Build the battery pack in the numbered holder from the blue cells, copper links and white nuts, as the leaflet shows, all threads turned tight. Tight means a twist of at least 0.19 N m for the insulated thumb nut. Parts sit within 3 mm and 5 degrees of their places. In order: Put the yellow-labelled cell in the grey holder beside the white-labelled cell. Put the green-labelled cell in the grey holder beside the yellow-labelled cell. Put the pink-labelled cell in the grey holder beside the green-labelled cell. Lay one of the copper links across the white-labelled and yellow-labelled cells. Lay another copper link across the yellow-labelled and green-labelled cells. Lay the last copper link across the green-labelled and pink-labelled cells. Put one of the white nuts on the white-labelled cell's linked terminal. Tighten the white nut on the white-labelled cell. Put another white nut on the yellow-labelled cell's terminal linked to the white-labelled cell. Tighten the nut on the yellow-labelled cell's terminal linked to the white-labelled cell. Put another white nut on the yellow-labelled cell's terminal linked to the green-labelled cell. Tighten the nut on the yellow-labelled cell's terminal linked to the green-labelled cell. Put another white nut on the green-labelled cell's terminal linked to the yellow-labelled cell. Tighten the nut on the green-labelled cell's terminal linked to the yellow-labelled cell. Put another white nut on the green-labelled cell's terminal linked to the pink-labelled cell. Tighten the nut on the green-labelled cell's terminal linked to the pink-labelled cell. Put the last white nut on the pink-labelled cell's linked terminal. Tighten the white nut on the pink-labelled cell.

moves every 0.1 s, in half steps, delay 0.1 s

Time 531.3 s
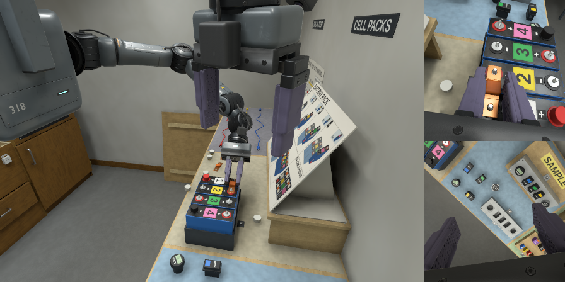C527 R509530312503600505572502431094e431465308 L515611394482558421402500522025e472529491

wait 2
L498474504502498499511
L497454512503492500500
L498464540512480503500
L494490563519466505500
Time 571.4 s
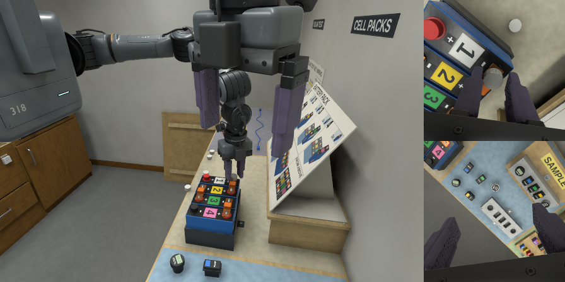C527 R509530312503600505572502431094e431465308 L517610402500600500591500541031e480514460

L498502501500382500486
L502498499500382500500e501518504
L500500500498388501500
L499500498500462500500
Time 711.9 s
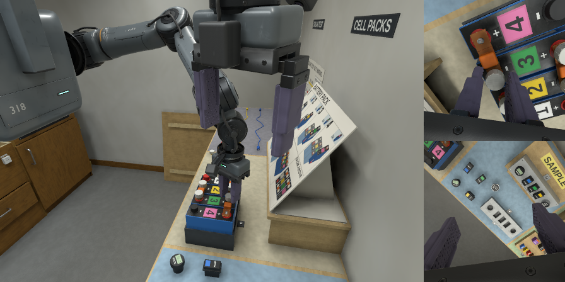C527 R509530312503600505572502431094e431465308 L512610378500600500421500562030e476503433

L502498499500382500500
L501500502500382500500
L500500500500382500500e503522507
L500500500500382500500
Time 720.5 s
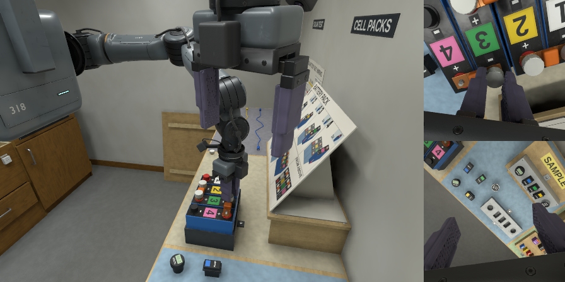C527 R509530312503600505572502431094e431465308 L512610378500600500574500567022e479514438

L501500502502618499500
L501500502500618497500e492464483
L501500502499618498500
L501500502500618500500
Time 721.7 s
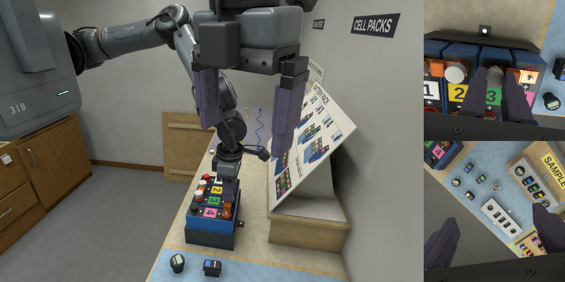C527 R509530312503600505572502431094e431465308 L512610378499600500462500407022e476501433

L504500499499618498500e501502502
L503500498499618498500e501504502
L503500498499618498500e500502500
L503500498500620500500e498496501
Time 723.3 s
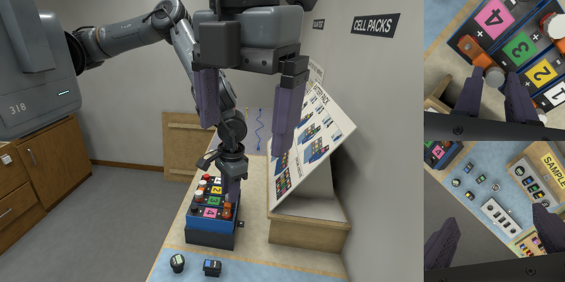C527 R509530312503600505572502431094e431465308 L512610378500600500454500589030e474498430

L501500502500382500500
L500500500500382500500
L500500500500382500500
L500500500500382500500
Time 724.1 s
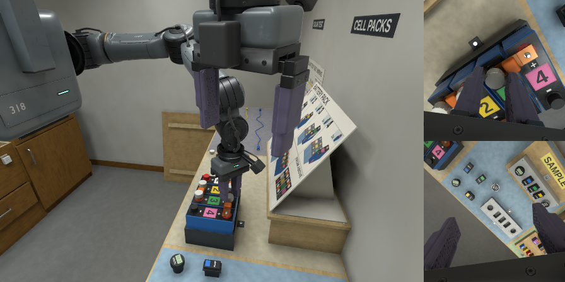C527 R509530312503600505572502431094e431464308 L512610378500600500430500429030e479514439

L500500500501382502500e500518500
L500502500500380500500e501504502
L500498500500382500500e497496500
L500498500500382500500e500496500
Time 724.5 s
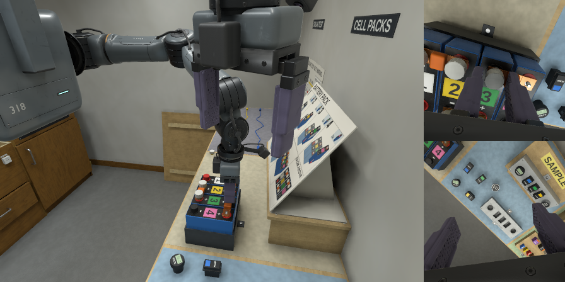C527 R509530312503600505572502431094e431465308 L512610378500600500501500400030e479516439

Re500500500 L500500500500382500500e499502498
L500502500500380500500e500500500
L500500500500382500500e500498500
L502498499500382500500e499498498
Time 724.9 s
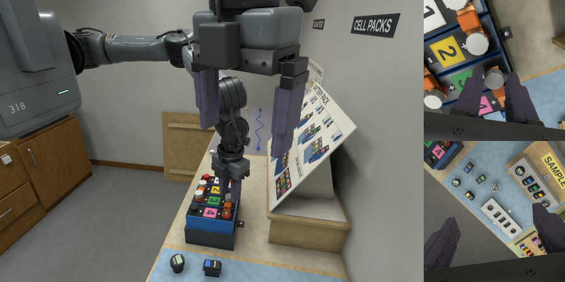C527 R509530312503600505572502431094e431464308 L512610379500600500579500439030e479516439

L498500501501382502500e502500499
L500500500500382500500e500498500
L500502500500382500500e500500500
Re500500500 L500500500500382500500e499500498
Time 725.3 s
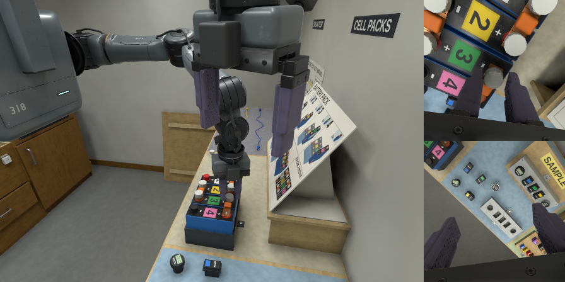C527 R509530312503600505572502431094e431465308 L512610378500600500597500523030e479515439

L502500499500380500500e500504500
L498500501500380500487e500508503
Re500496500 L500498500500382500500
L502500499500398500500e501516502
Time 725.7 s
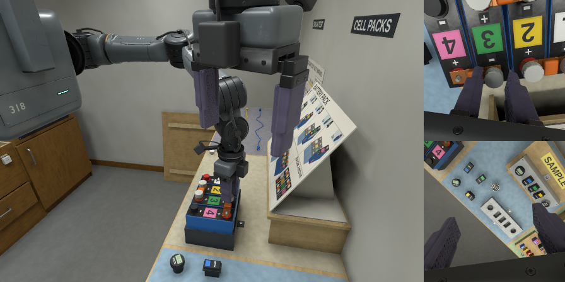C527 R509530312503600505572502431094e431464308 L512610378500600500543500590030e479516439

L497504500500480500500
L500498500500570500500
L500498500500612500500
L500498500500620500493e496466488
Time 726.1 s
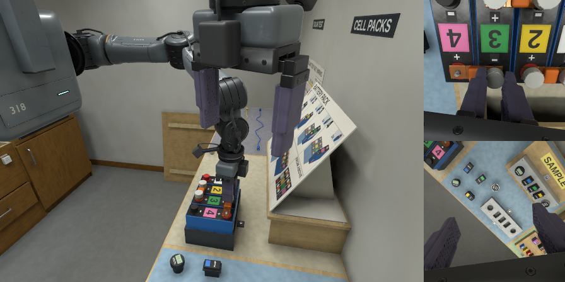C527 R509530312503600505572502431094e431465308 L512611378500600500548500588022e479517439

L500498500500618500504
L500498500500618500500
L500498500500618500500
L501498502500618500500e492466483
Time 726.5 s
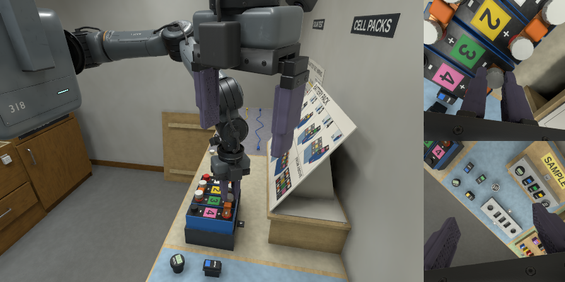C527 R509530312503600505572502431094e431464307 L512611378500600500598500517022e478511437

L503498500500620500500
L503498500502618499500
L503498500502618499500
L503498500500618500500e494482492
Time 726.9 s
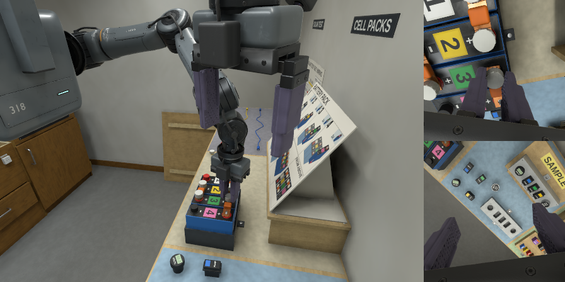C527 R509530312503600505572502431094e431465308 L512611378500600500567500426022e476502433

L503498500499618498500e499494498
L503498500499618498500e500498500
L503498500499618498500e500498500
L503498500499618498500e501502502
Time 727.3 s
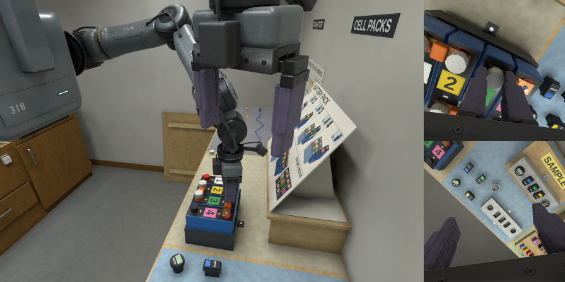C527 R509530312503600505572502431094e431465308 L512611378500600500495500400022e476501433

L503498500499618498500e501502502
L503498500499620498500e501500502
L502498499500618500500e500500500
L502498499500618500500e500498503
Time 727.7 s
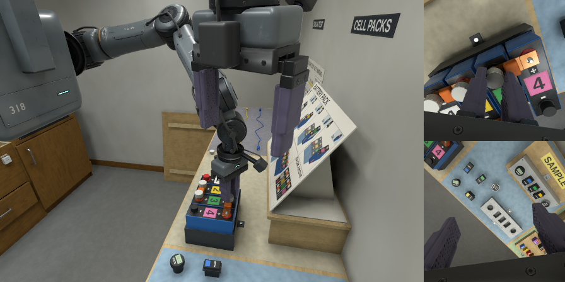C527 R509530312503600505572502431094e431465308 L512611378500600500419500442022e476501433

L502498499500618500500e499498498
L502498499500620500500e498494501
L502498499500620500500e500500500
L502498499500618500510e500500500
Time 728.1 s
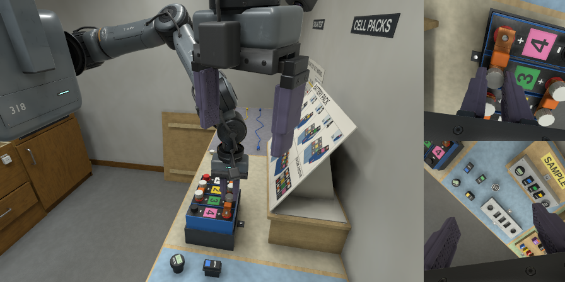C527 R509530312503600505572502431094e431465308 L512611379500600500404500527022e476501432

L502498499498618501508
L502498499498610501500
L502498499500568500500
L502498499500524500500
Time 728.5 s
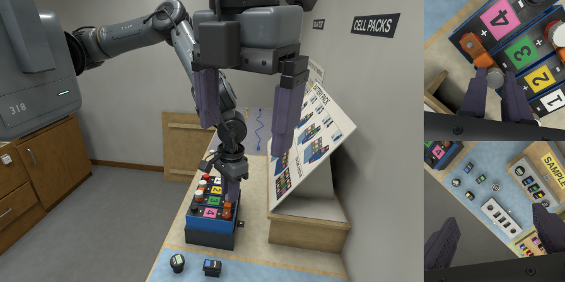C527 R509530312503600505572502431094e431465308 L512611378500600500454500589025e475499431

L500498500500504500500
L498500501
hold
hold
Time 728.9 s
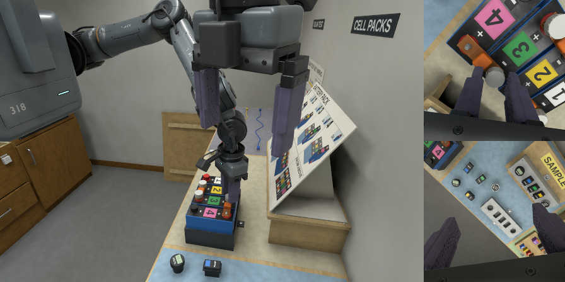C527 R509530312503600505572502431094e431465308 L512610378500600500458500591030e474498430

hold
L500500500500450500500e511524517
L500500500500400500500
L501500502500382500500e516544526
L500500500500382500500
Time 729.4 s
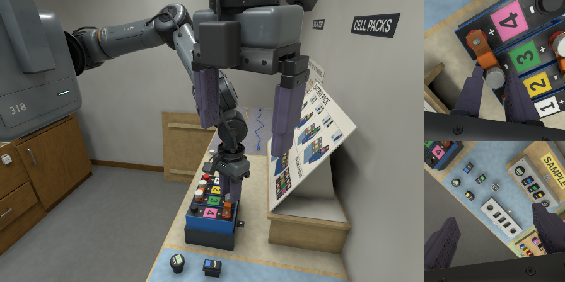C527 R509530312503600505572502431094e431465308 L512610378500600500428500570030e476502433

L500500500500382500500
L500500500500382500500
L500500500500382500500
L500502500500382500500e503522507
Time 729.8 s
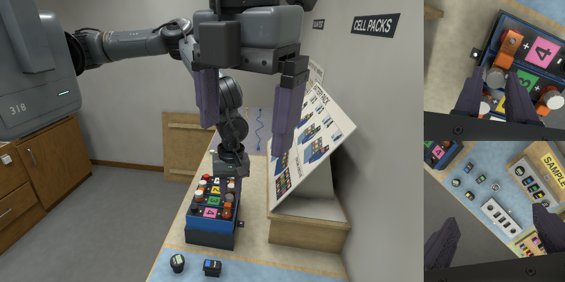C527 R509530312503600505572502431094e431465308 L512610378500600500401500487030e478510437

L500500500500382500500
L499500498500382500500
L500500500500382500500e498510501
Re500498497 L500500500501382502500e500500497
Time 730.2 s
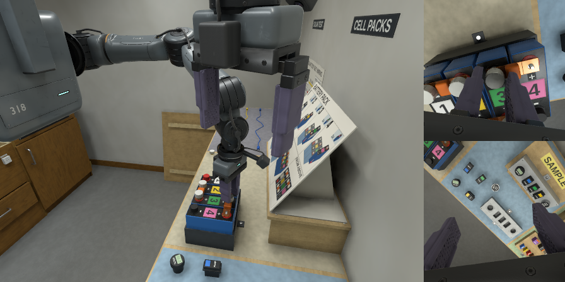C527 R509530312503600505572502431094e431465308 L512610378500600500448500415030e479516439

L500498500500382500500e499498498
L502500499500382500500e502494499
L498502501500382500500e500500500
L500500500500382500500e500498500
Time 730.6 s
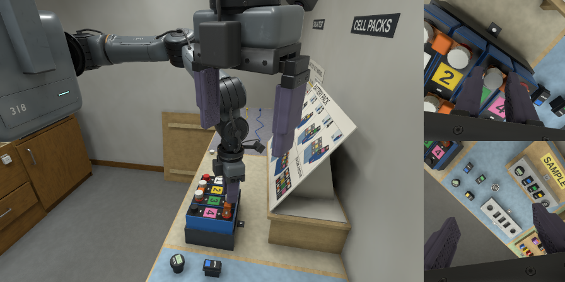C527 R509530312503600505572502431094e431465308 L512610378500600500534500406030e479515439

L498502501500380500500e500498500
L500498500500382500500
L500500500500382500500e500504500
L500502500500382500500e500494497
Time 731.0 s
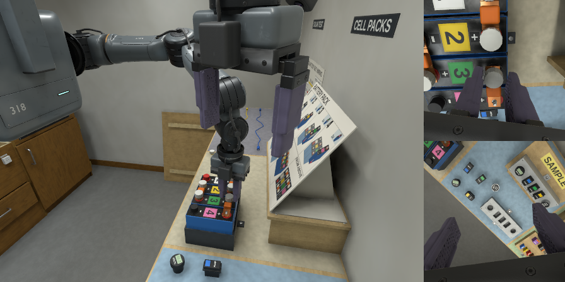C527 R509530312503600505572502431094e431465308 L512610378500600500595500468030e479516439

L502498499500382500500e502498499
L500500500498380501500e498500501
L500500500498380501500e498496501
L500500500500382500482
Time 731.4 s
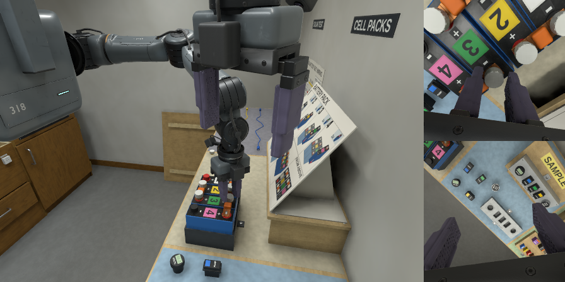C527 R509530312503600505572502431094e431465308 L512610378500600500584500554030e479516439

L500500500501382502500e498520501
L500500500500398500500
L499500498500482500500e502496499
L500500500500570500500e498464491
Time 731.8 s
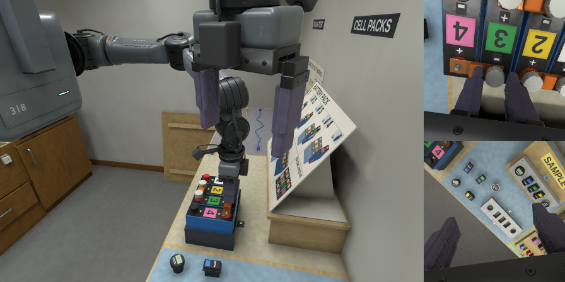C527 R509530312503600505572502431094e431465308 L512610378500600500514500599024e479518439

L502498499500610500500
L502498499500618500500
L502498499500620500500
L502498499499620498500
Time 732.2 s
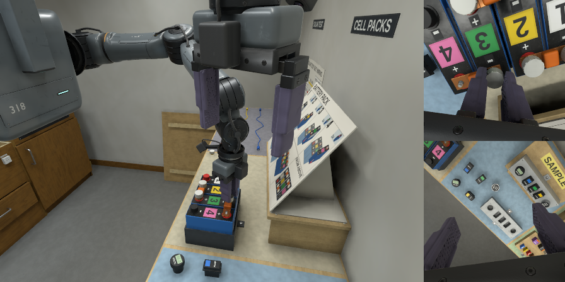C527 R509530312503600505572502431094e431465308 L512611378500600500574500567022e479512437

L503498500499618498500
L503498500500618500500e492464486
L503498500500618500500
L503498500500618500500
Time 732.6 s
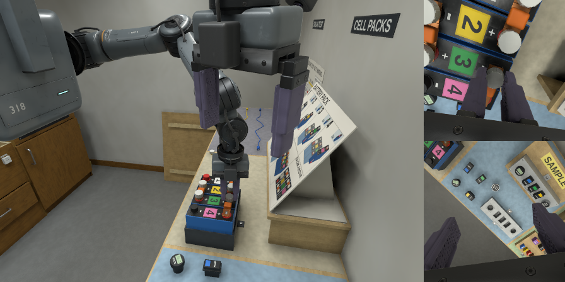C527 R509530312503600505572502431094e431465308 L512611378500600500599500484022e477506435

L503498500502620499500e494484489
L503498500500620497500e498494494
L503498500500618500500e499498498
L503498500500618500500e499498498
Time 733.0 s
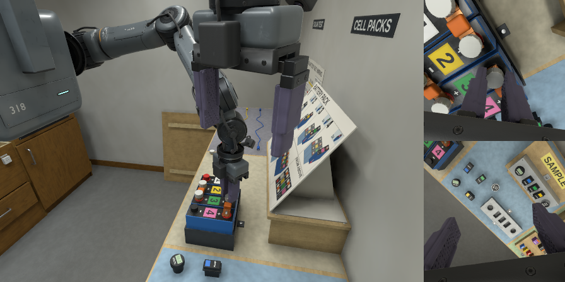C527 R509530312503600505572502431094e431465308 L512611378500600500549500413022e476502433

L503498500499618498500e500498500
L502498499500620500500e500498500
L500498500500620500500e500502497
L500498500500622500500e500500500
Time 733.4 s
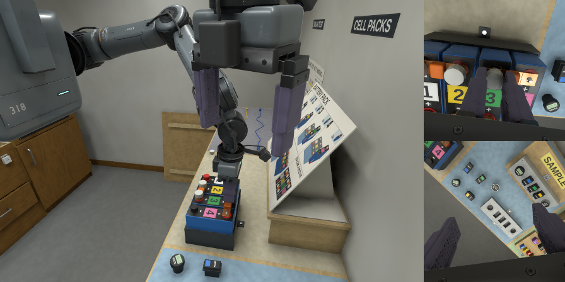C527 R509530312503600505572502431094e431465308 L512610378500600500463500407022e476502433

L498500501500622500500e500498503
L501500502500620500500e500498503
L501500502500620500500e499496498
L501500502500620500500e500498500
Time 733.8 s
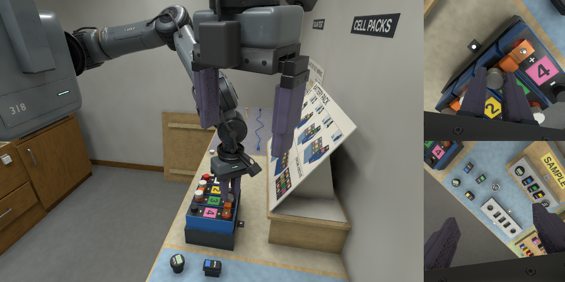C527 R509530312503600505572502431094e431465308 L512610378500600500404500471023e476502433

L503500500500620500500e500500500
L503500500500622500500e499498498
L502500499499622498500
L502500499499614498500
